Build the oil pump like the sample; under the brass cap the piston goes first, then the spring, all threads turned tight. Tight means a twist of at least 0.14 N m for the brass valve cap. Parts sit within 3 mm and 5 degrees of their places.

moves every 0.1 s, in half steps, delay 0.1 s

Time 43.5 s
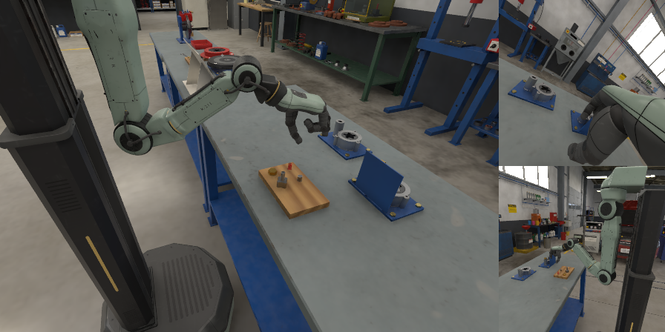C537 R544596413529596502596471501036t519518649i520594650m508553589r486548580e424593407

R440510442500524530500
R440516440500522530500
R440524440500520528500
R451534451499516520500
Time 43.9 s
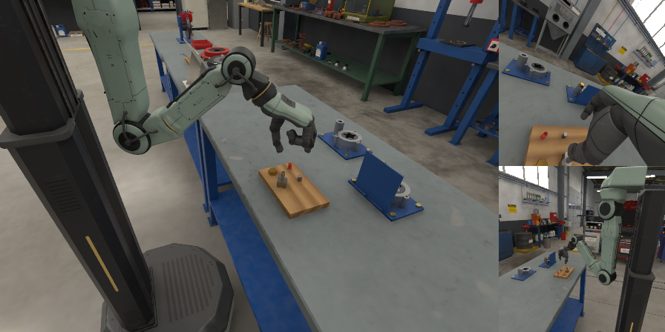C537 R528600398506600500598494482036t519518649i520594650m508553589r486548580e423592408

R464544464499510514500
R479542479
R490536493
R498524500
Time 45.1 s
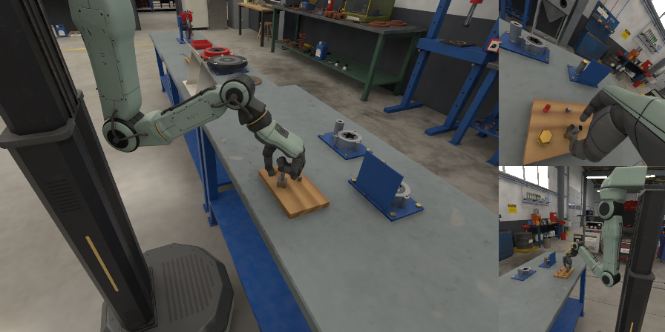C537 R525617394500600500598500478021t519528649i520584650m508553589r486548580e416592409

R500520502t500510500i501489500
R500514500t500501500i500498500
R500512500t501506498i501493498m500500498r500500498
R500510500t500502499i500497499m499500500r500500499
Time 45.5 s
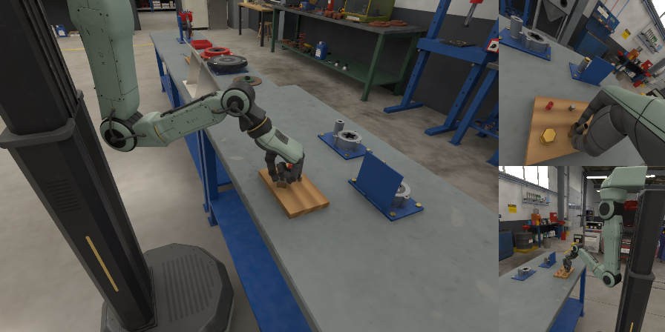C537 R525620394500600500597500478010t519535649i521576650m508553589r486548580e415591409

R500506500t500508498i501492498m500500498r500500498
Rt501513497i502488497m500500496r500500496
Rt501514496i502486496
Rm500500496r500500496
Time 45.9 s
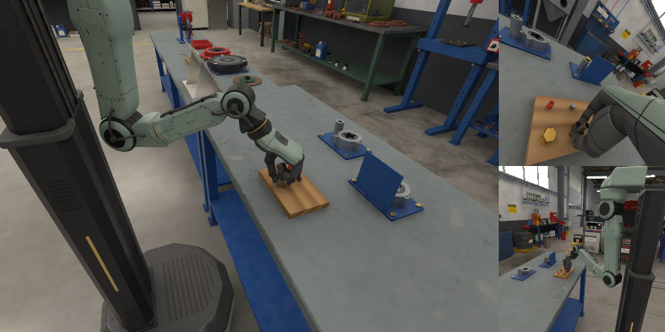C537 R525621394500600500597500478008t520536648i521574649m508553585r486548576e414591409

Rm500500496r500500497
Rr500501497
Rm500500496r500501497
hold
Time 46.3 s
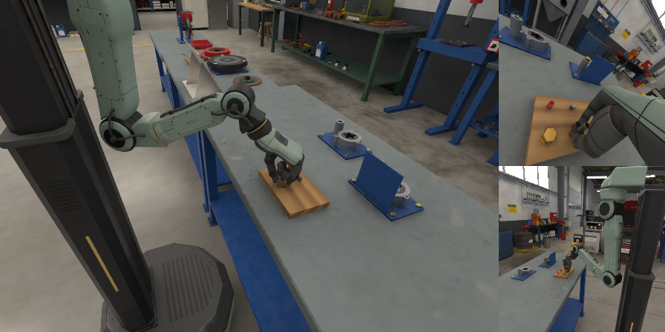C537 R525621394500600500597500478008t520537648i521574649m508553581r486549572e414591409

Rm500500496r500501497
hold
R500498500m500501497r500501497
R500482500
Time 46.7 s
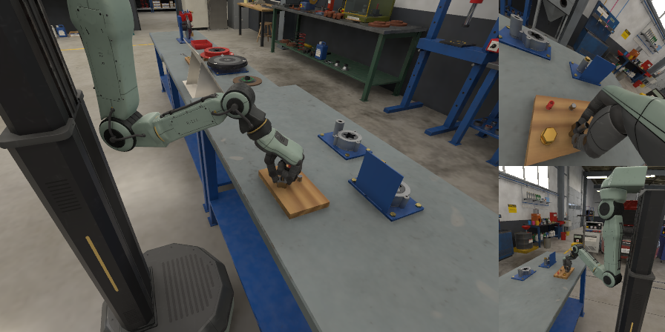C537 R525621394500600500597500478008t519537648i521574649m508553577r486550569e414591409

R502462502
R513442513500500494500t502513497r500501499
R526430526499502488500
R543436543499504480500
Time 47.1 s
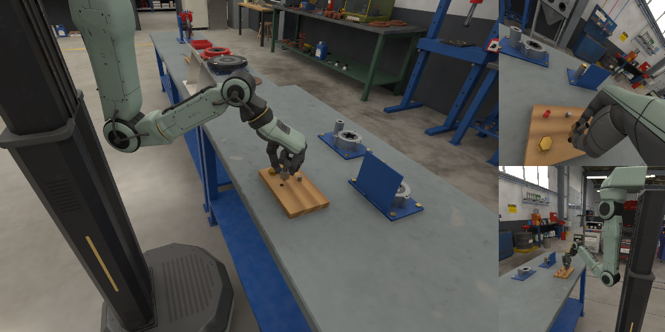C537 R528609397505600499597495477008t519536648i521574649m508554576r486551567e419592408

R560452558502504474500
R568468566504506468500
R570480569506508466500
R572488569508506468500
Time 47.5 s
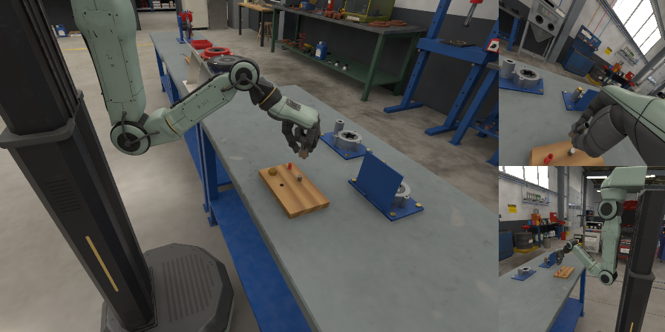C537 R542602409524597500594477473008t520536648i521574649m508554576r486551567e422592406

R574494571510506473500
R576498571511508487500
R578500569510506499500
R578500565505506510500
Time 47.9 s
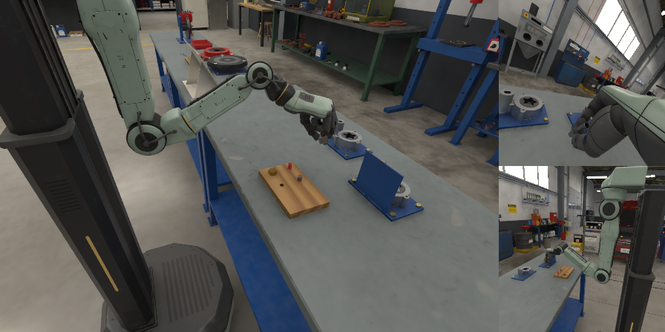C537 R561600427537593505588467465008t520536648i521574649m508554576r486551567e436593408

R574502563503506520500
R570502561500506526500
R567502556498506528500
R565502554496504528500
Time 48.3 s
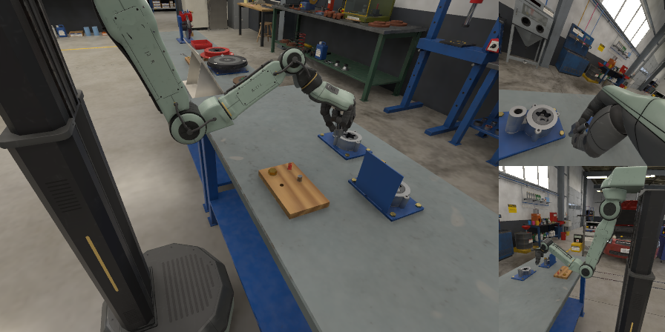C537 R576602441520598504590484460008t520536648i521574649m508554576r486551567e463587419

R561508552496504526500
R559512552497504522500
R551520545497504516500
R542528537497502510500
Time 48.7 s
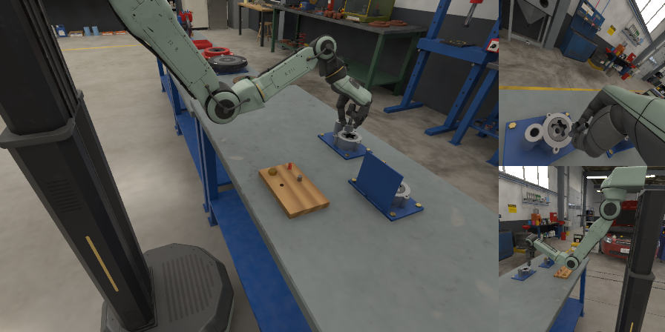C537 R589605452502600500591498458008t520536648i521574649m508554576r486551567e483575429

R525534524
R509532509500500500500
R500522500
hold
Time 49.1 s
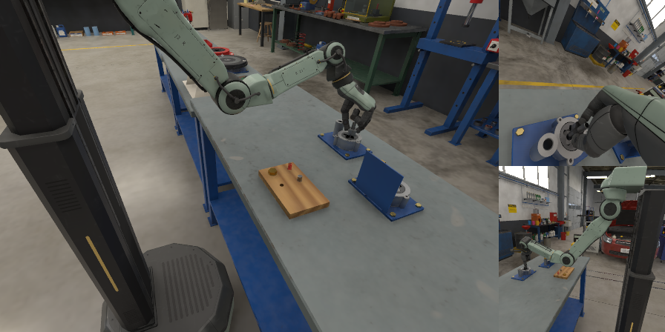C537 R592612455499600500590500457008t520536648i521574649m508554576r486551567e486573431

hold
hold
hold
R500500500
R498504500
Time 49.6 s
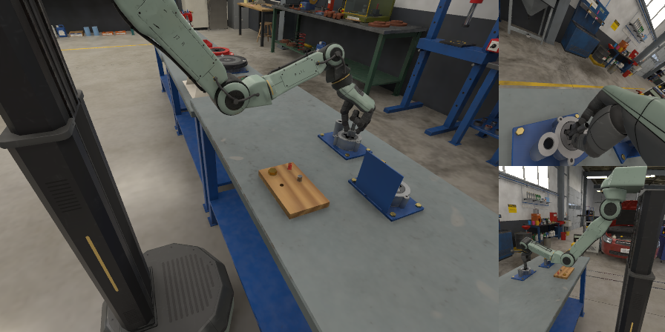C537 R592612455500600500590500457008t520536648i521574649m508554576r486551567e486573431

R498506500
R498506500
R500504500
R500506500
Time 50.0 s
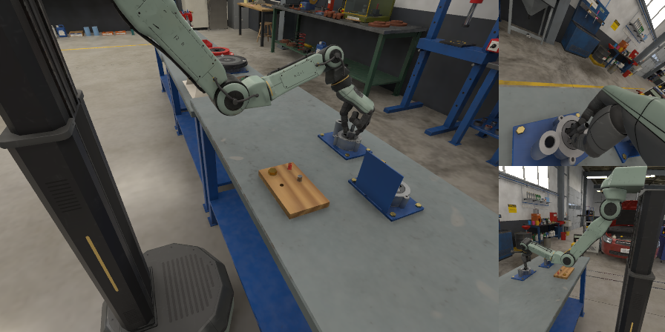C537 R592614455500600500590500457008t520536648i521574649m508554576r486551567e485573430

R500506500
R500506500
R500504500
hold
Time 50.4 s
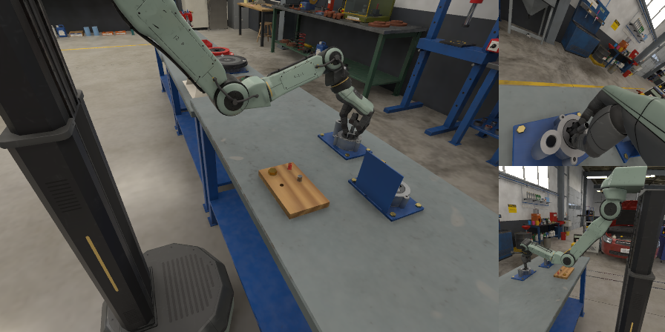C537 R592615455500600500590500457008t520536648i521574649m508554576r486551567e485573430

hold
Rt502512497i502489497
R500502500t501506499i501495499
Rt500499500i500500499
Ri500501500
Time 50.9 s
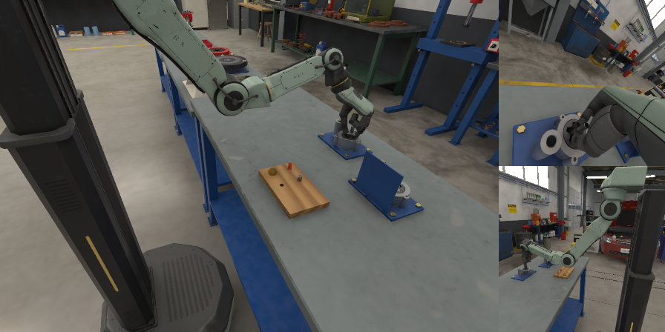C537 R592615455500600500590500457010t520535649i521574650m508554576r486551567e485573430

R500500500
R500496500t500499500i500501500
R498490500t500498500i499502500
R498482500t500494500i499507500m500500502r500498504
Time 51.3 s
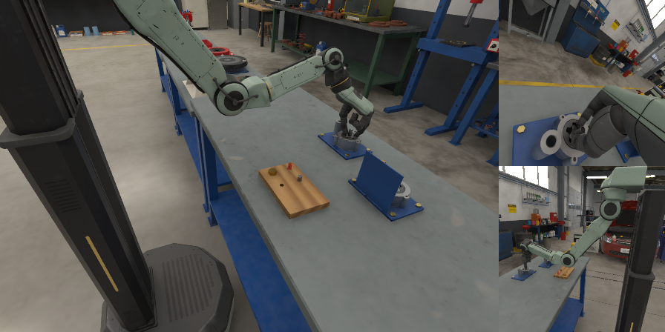C537 R592614455500600500590500457012t520534648i521576649m508554576r486551567e485573430

R500478500i499507500m500498508r500497507
R502476500t500496500i499506500m500499505r500497508
R500480500m500499508r500499507
R500484500m500500506r500500506
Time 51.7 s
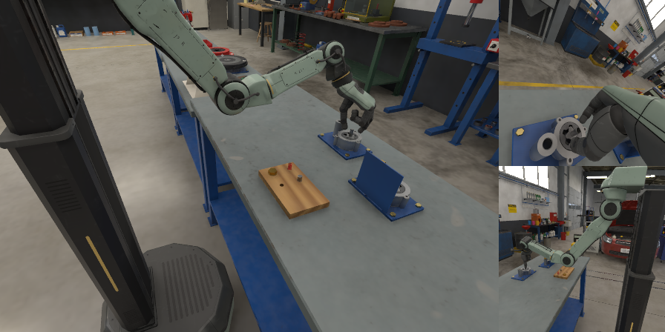C537 R592610455500600500590500457020t519529648i520583649m508553582r486548574e486573431

Rm500500506
R500496500
Rm500500502
hold
R500498500t500497500i500503500
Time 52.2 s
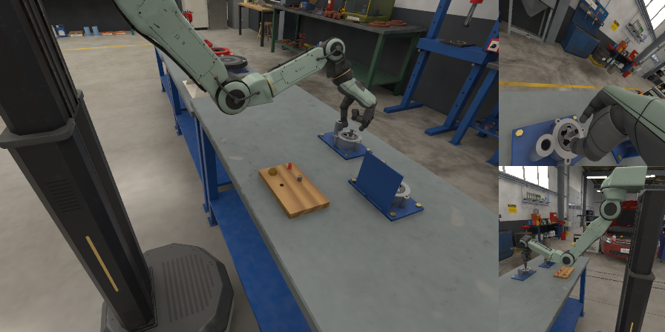C537 R592608455500600500590500457020t519529648i520584649m508552589r486548579e486573431

R498482498t500494500i500505500
R492464494500498498500
R475458476502496492500
R458464461503494486500
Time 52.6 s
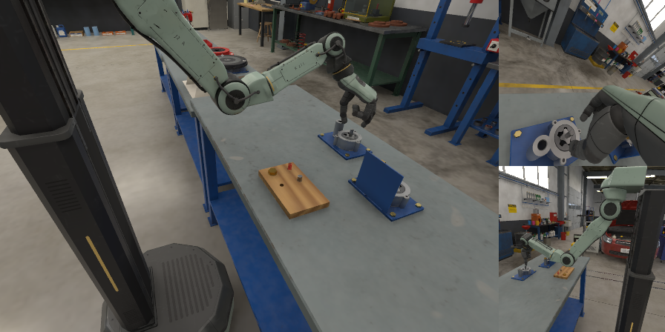C537 R590602453503600501591498459028t519523648i520589650m508552589r486548579e484574429

R449472451503492482500
R443482444504490476500
R440490440504490472500
R438494440502488472500
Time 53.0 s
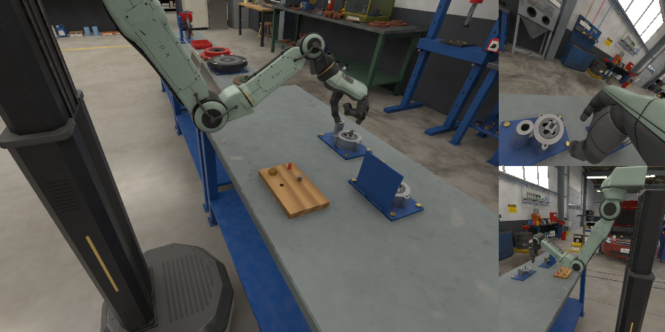C537 R578597441520598504592482465028t519523648i520589650m508552589r486548579e465586419

R438496440500488472500
R432500434498486476500
R426502427493482484500
R427502425490482499500
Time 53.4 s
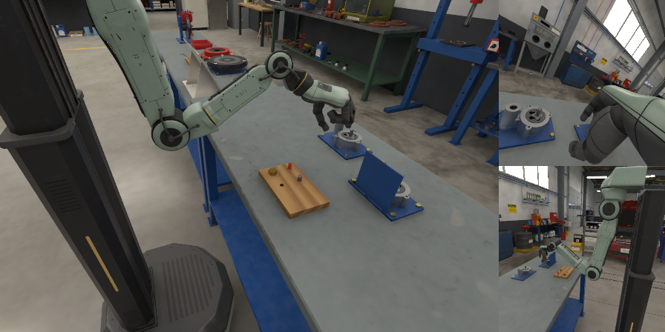C537 R564596427537593506591466477028t519523648i520589650m508552589r486548579e440592409

R433504426487484517500
R438508430486484529500
R442512434490484535500
R442520434494486536500
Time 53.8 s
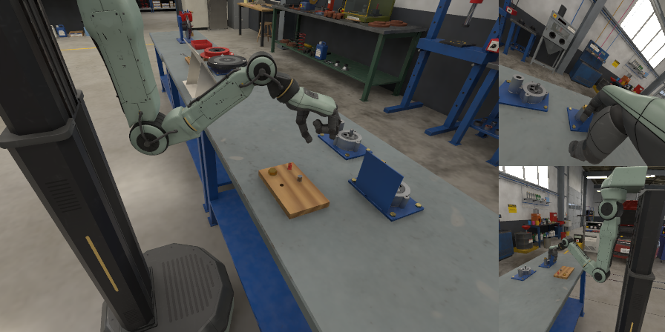C537 R549598411519598501598481491029t519523648i520589650m508552589r486548579e435593407

R442528434496488532500
R451538445496490524500
R468550464499494516500
R483550481499498510500
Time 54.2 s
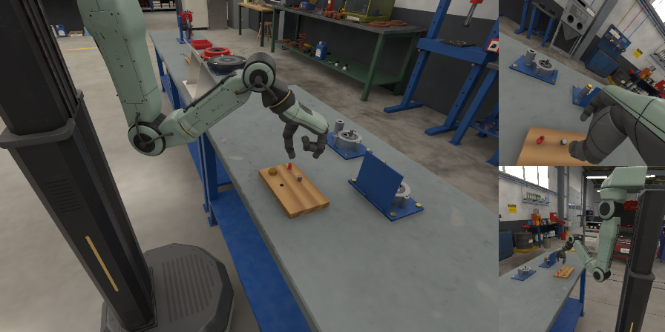C537 R538604400503600500600497499029t519523648i520589650m508552589r486548579e434593406

R494540494
R500522500
R500508500
hold
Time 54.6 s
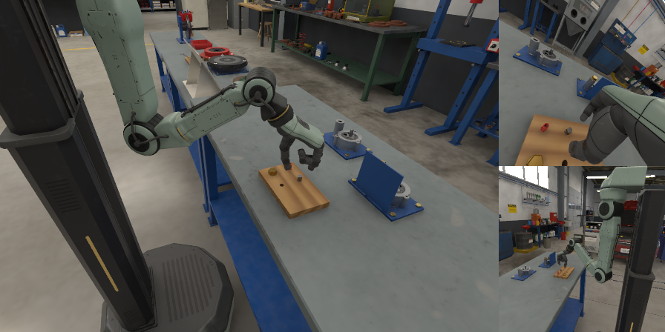C537 R537612398500600500600500499029t519523648i520589650m508552589r486548579e431593407

hold
R502508504t500503500i500499500
R506518506t500506500i500496500
R506526506t500509500i500492500
R506530506t500511500i501490500
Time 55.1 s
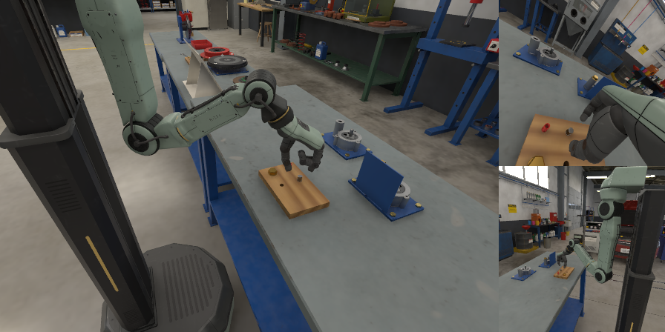C537 R538614399500600500600500499024t519527648i520587650m508552589r486548579e430593407

R506528506t500510500i501490500
R504524504t500510500i501490500
R502516500t500499500i499500500
R500512500t500503499i500496499m500500499r500500499
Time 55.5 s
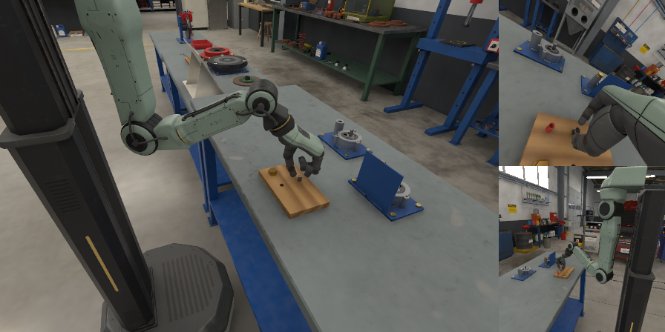C537 R539620400500600500600500499005t519539649i521575650m508552589r486548579e429593407

R500510500t500500501i500499500m499500500r500500501
R500508500t500503501i500497501
Rt500503501i500498501m500500501r500500501
Rt500502499
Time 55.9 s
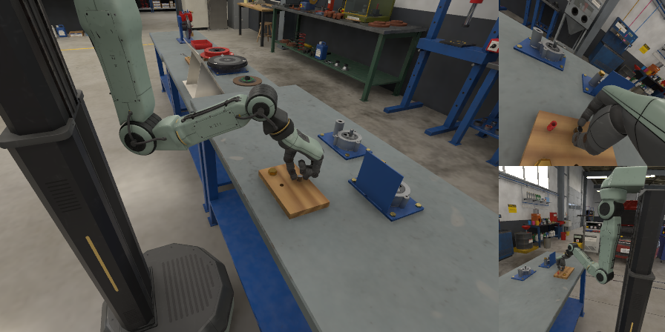C537 R539622400500600500600500499004t520539649i521574650m508552589r486548580e428593407

R500500500t500506498i501495498m500501500r500500499
Rt500502500i500498500
Rt500503499i500497499
Rt501507498i501493498m500500498r500500498
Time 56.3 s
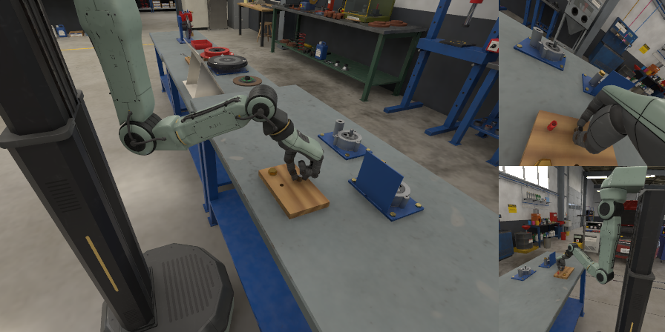C537 R539622400500600500600500499002t519541649i521572650m508553589r486548579e428593407

Rt501510497i501490497m500500496r500500496
hold
Ri501491497m500500496r500500496
Rm500500496r500500497
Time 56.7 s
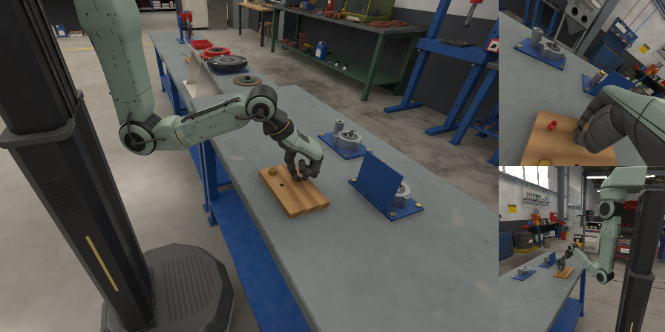C537 R539622400500600500600500499000t519542648i521570650m508553586r486548576e428593407

R500496500i501492498r500501497
R500480500m500500496r500501497
R502460500
R504438506500498494500t501508498i501493498m500500496r500501497
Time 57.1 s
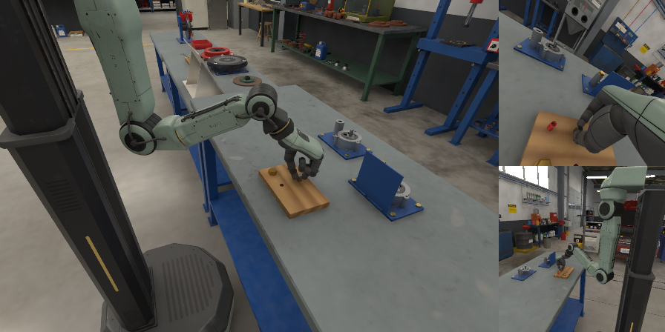C537 R539619400500600500600500499000t519543648i521570650m508553581r486549572e430593407

R507422516499498486500t501506498i501494498m500500497r500501497
R518420535499496478500t501505499i501495499m500500497r500501498
R531428554502496472500t501504499i500496499m500500499r500501500
R542444571504494468500i500497499m500500502r500500502
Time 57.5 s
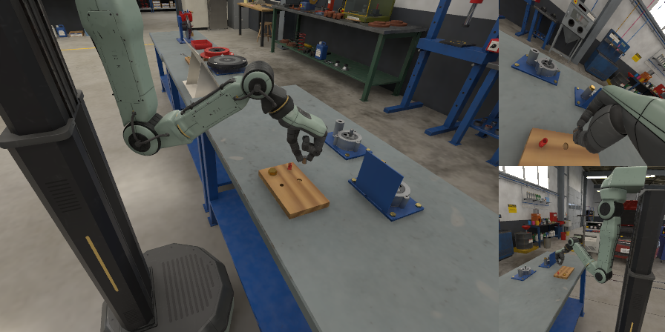C537 R541605404510599500599490501001t519542648i521571650m508553578r486550569e431593407

R547460579506494466500t501503499m500500503r500500503
R551476583506494470500t501502499i500498499m500499504r500499503
R553486585507492476500m500499504r500499503
R557494586507492486500t501505499i501495499m500500502
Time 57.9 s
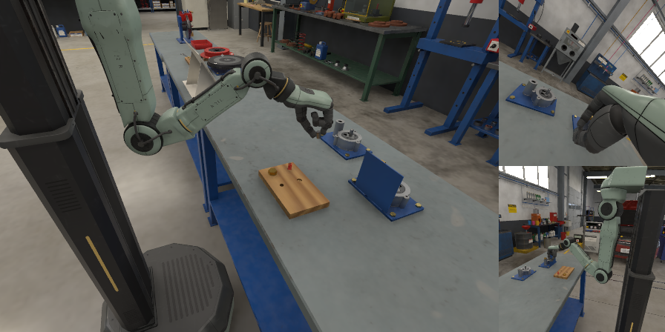C537 R553595421533594503594467504001t520542648i521571650m508553580r486550571e431593407

R559498586504492498500t501509498i501492498m500501499r500500499
R561500586501492512500t501510497i501491497m500500497r500501497
R563502584498494524500t501508498i501492497m500500496
R561504582496494528500t501507498i501493498r500501497
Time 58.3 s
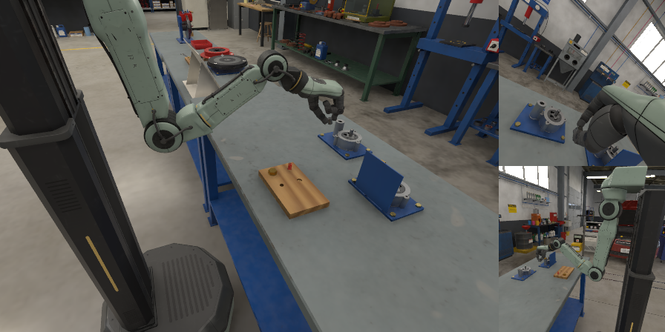C537 R567594443531595508594468509000t520543648i521570650m508553580r486550571e452590413

R557506578494494530500m500501497
R555508578492496530500t501508498r500501498
R555512578490496527500m500501498
R548522569493496522500t501507498
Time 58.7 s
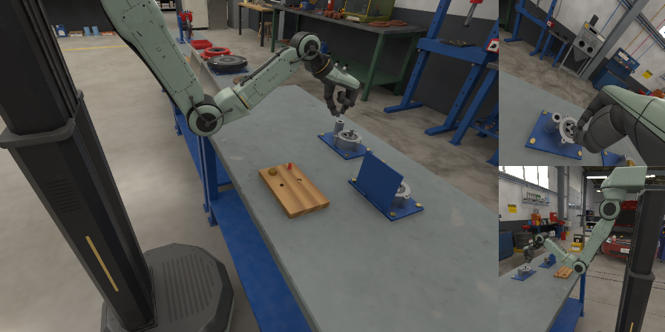C537 R579596461509600503599491514001t520543648i521571650m508554577r486551568e476580425

R535532552497498512500t501506498i501494498
R520536529500500504500t501505499i501495498m500500501
R507532510500500500500t501504499m500499502r500499501
R500522502t501505499r500499502
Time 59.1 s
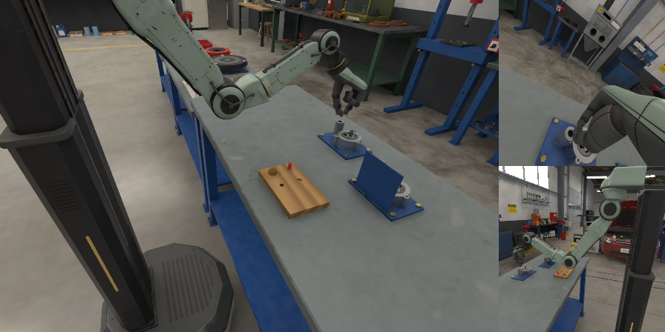C537 R585603470499600500599501515001t520542648i521571650m508554576r486552568e482575429

Rt501508498i501493498r500500501
R500504498t501509497i501491497m500500499r500501499
Rt501510497
Rt501509497m500501498
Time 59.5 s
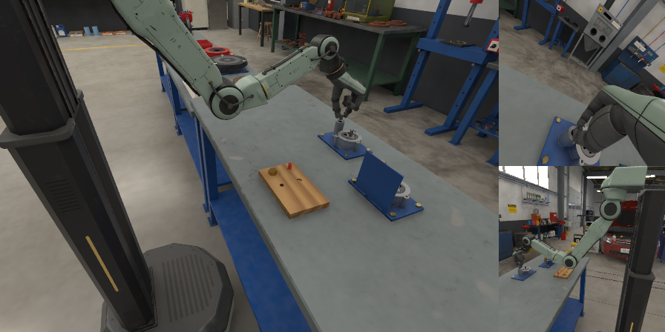C537 R585605470500600500599500515000t520543648i521571650m508553577r486552569e482576429

hold
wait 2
R500502500
R500506500
R500508500
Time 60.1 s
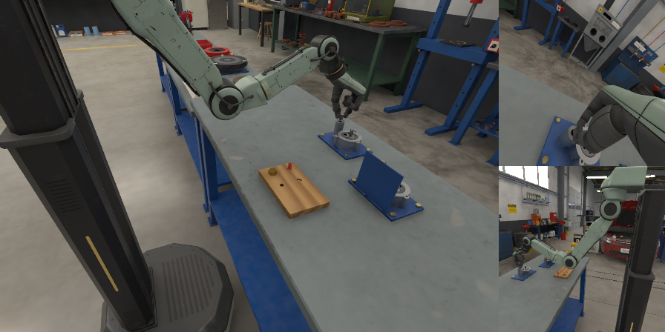C537 R585605470500600500599500515001t520543648i521571650m508554576r486552568e481576429

R500506500
R500506500
R500506500
R500506500
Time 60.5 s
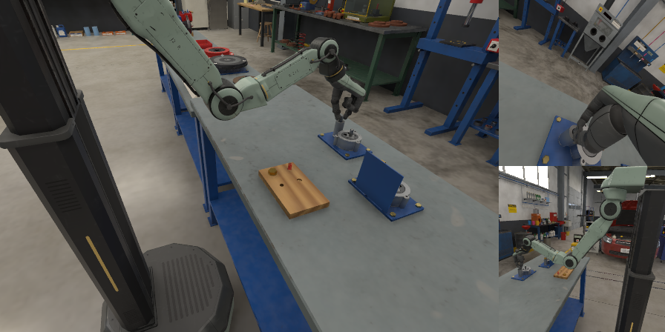C537 R586607470500600500599500515001t520543648i521571650m508554576r486552568e481576429

hold
hold
R500502500r500500499
Rt501504499i501496499
R500504500t500499500i500501500r500500501
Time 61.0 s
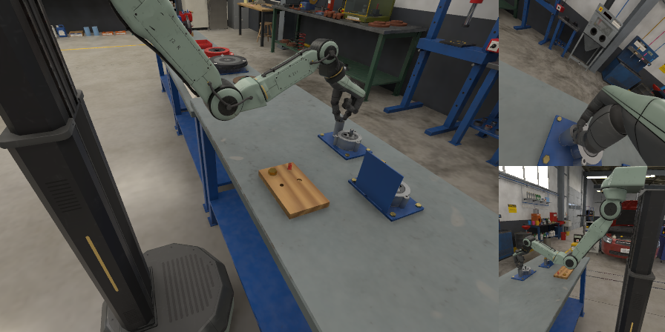C537 R585608470500600500599500515001t520543648i521570650m508554576r486552568e481576429

Rr500500501
hold
R500498500t500499500i500501500
R500494500t500498500i499502500
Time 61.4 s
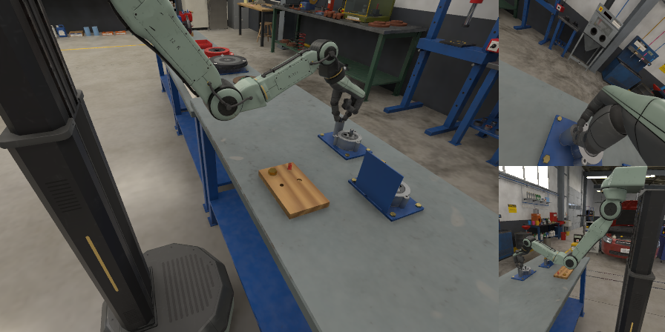C537 R585608470500600500599500515003t520541648i521572650m508554576r486552568e481576429

R500488500t500494500i499506500m500500501r500499501
R500484500t500492500i499508500m500498505r500498505
R498478498t500493500i499506500m500496507r500497508
R496476496m500500506r500498508
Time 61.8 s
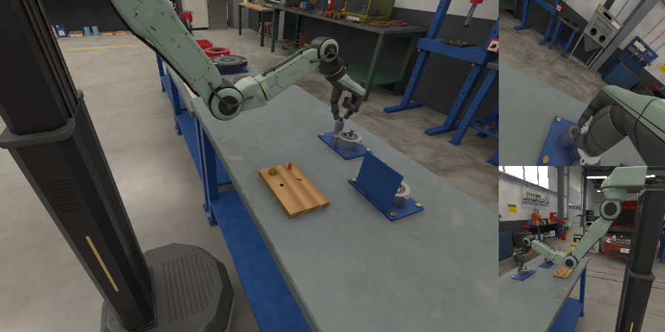C537 R585605470500600500599500515012t519535648i521579650m508553579r486550571e482576429

R496478496m500500504r500499506
R496484496m500500503
Rm500500503r500500502
R500498498m500500503
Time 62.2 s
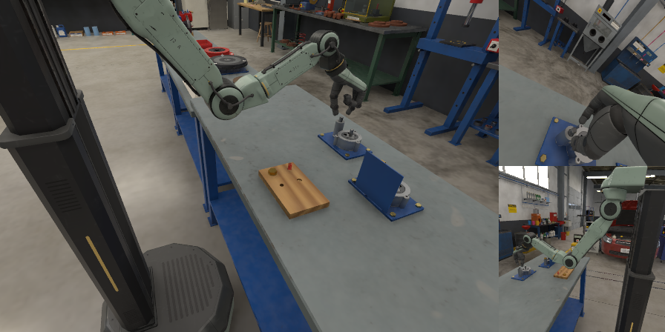C537 R585601469500600500599500515015t519532648i520580650m508552584r486548579e482576429

Rm500500503
Rm500500503
R498500500
R492498501m499501502
R484498501
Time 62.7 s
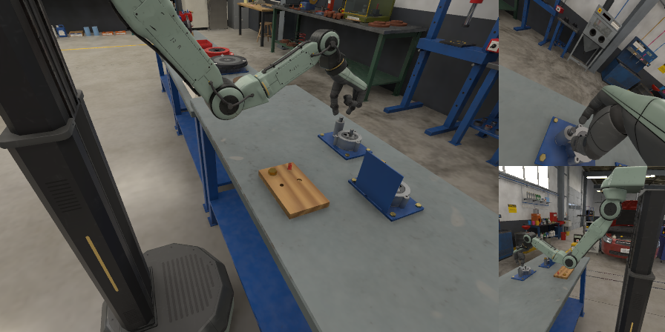C537 R584601469500600500599500515015t519532648i520580650m508552588r486548579e481576429

R478502503
R476506502
R484512501
R496516500
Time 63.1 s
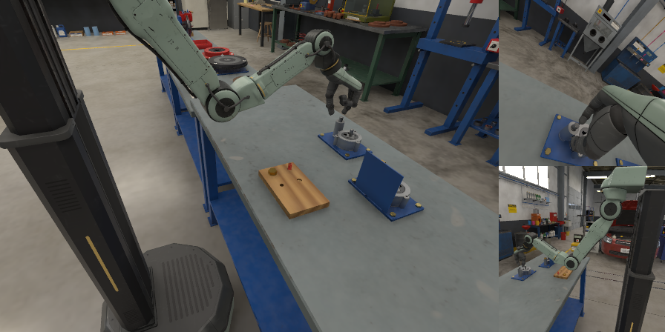C537 R580601470500600500599500515015t519532648i520580650m508552589r486548579e478578428

R500518500
R500516500
R498516498
R498516498i500501500
